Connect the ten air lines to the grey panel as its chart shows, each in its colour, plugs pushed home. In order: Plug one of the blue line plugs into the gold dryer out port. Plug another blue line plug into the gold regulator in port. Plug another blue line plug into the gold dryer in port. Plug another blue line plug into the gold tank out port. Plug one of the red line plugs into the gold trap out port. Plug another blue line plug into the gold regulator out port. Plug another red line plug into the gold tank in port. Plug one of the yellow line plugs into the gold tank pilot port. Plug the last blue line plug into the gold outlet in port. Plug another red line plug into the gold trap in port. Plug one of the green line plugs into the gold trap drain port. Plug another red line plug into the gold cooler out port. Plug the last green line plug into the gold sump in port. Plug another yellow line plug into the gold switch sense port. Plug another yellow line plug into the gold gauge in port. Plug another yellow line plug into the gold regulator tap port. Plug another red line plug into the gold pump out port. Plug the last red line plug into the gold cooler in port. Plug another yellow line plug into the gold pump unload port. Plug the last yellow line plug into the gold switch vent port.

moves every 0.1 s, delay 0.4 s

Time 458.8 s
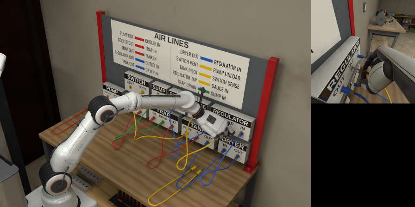C532 R588759597534585541576501435000t524560654i525588656m509564589r485561579l469559572e448688540

R503500504t501505497i501495498
R502498503
Rt502507496i501494497m500500501
Rt502509496i501492497
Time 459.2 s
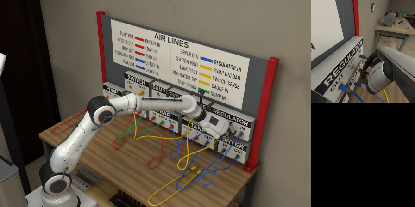C532 R588759596529584546584501446000t524560654i525588656m509565588r485561579l469559572e447686537

Rt503510495i502491496
R499498501t503512494i502489495
Rt503513493i502488494
Ri502487494
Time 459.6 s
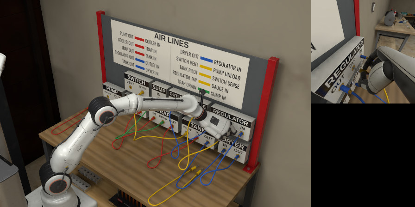C532 R589759597529584546584501446000t524559654i525588656m509565589r485561579l469559572e448688538

R497498498
R495498496
R496498496494503504500i502489495
R499497498489507508500t502508496i501493497m500500499
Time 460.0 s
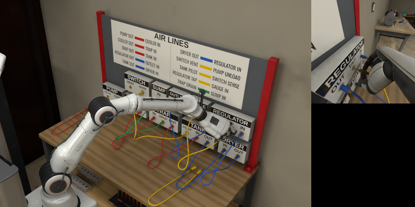C532 R589759597529584546584501446000t524559654i525588656m509565589r485561579l469559572e448688538

R500498502491506506500
R500500502t503510495i502491496
R501499502t502512494i502490495m500499500
R503498504499499500500t502511494
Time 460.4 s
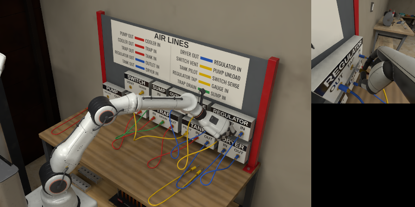C532 R588759596527587541582501443000t524559654i525588656m509565589r485561579l469559572e448687538

R502499504t501506496i500495497r500501499
R500499502500500500500i501495498
Rt502508496i501493497
Rt502509496i501492497
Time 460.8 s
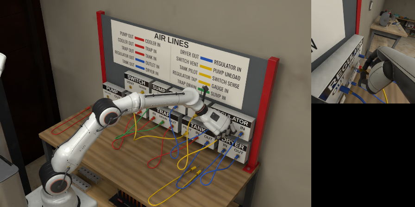C532 R588759596525590535580501440000t525559654i525588656m509564588r485561579l469559572e452692542

Rt503511494i502490496
R497498499t503513493i502488495
R495498496i502487494
R495498495500496499500t503512493i502489495
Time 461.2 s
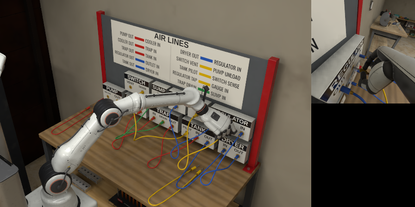C532 R589759597525591534580501440000t524559654i525588656m509564588r486562579l469559572e452693542

R497498497501493499500t502508496i501493497
R499498499t502506497i501495498
R500499501501498500500t501508496i501493497
R502499504t501506497i501496498
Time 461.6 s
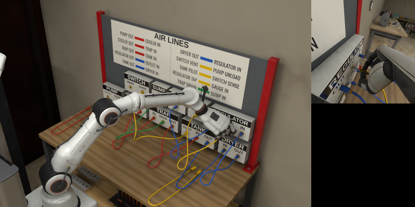C532 R588759596525591534580501440000t525559654i525588656m509564588r486562579l469559572e451692542

R503499504
R501499503
Rt501507496i501494498
Rt501509495i501492497
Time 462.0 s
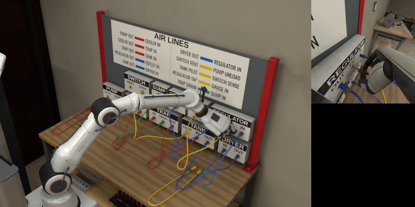C532 R588759596523590537584501446000t525559655i525588656m509564588r486562579l469559572e451690540

Rt502510494i502491496
Rt502512494i502489496
Rt502514492i502487494m500500501
R497498498
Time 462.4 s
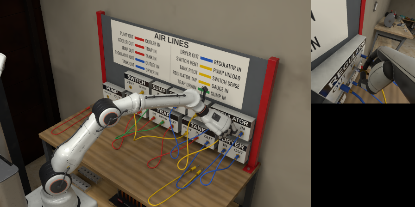C532 R589759597523590537584501446000t525559654i525588656m509564588r486562579l469559572e452691541

R495498496
R496500497498504501500t502510494i502490496m500500499
R498503500497509502500t501506497i501495498
R500504503498507502500t501507496i501493497
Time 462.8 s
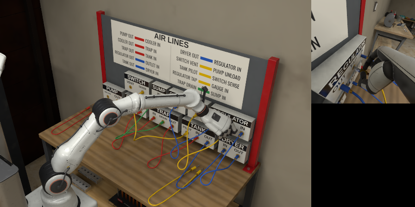C532 R589759597523590537584501446000t525559654i525588656m509564589r486562579l469559572e452691540

R501501503t501509495i501492496
R502499503t502510494i502491496m500500501
R502498505t502510495
R501499503t501506497i501495498m500501500
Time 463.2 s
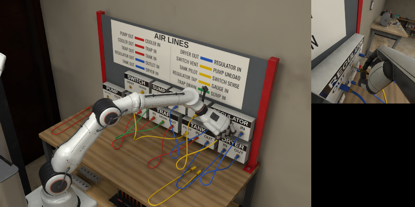C532 R588760596524591534581501441000t525559654i525588656m509564588r486562579l469559572e452692542

R500499501
hold
hold
R500496501
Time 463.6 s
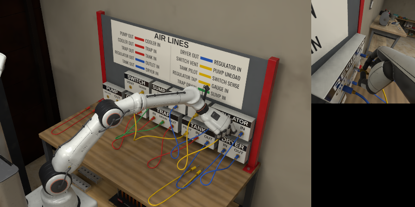C532 R589760598524591533579501439000t525559654i525588656m509564589r486562579l469559572e454695544

R502493503
R504495504
R504498505t501507496
R503501504t502508496i501493497m500499501
R502501502t503510495i502491496
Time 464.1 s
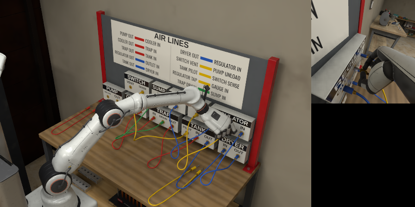C532 R589760599524591533579501439000t525559655i525588656m509565588r486562579l469559572e454695544

Rt503511494i502490496
Rt503512493i502488495
Rt504514492i502487494
hold
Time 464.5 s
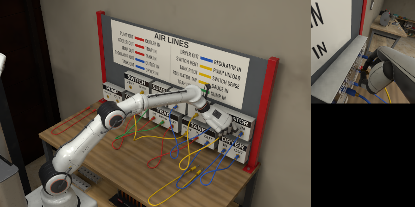C532 R591759600524591533579501439000t524560654i525588656m509564589r486562579l469559572e456698545

R500500501
hold
Rt505516491i503485493
Rt505518490i503483492
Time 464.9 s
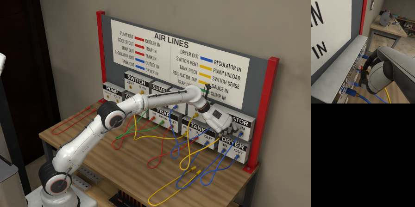C532 R591759600524591533579501439000t524560654i525588656m509564589r486562579l469559572e456698545

Rt505519489
R502498503
R503498506
R505499508
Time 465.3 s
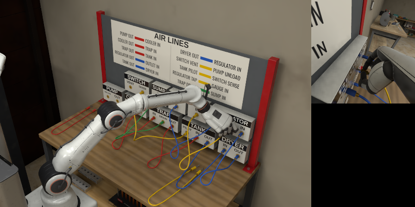C532 R591759600524591533579501439000t524560654i525588656m509564589r486562579l469559572e456698545

R505500507
R505499508
R506499508
R506500508t505518489i503482491
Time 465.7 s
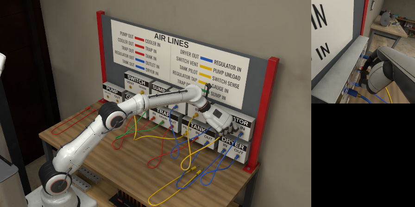C532 R592759601524591533579501439000t524560654i525588656m509564589r486562579l469559572e457699546

R506501507
hold
R502501503
hold
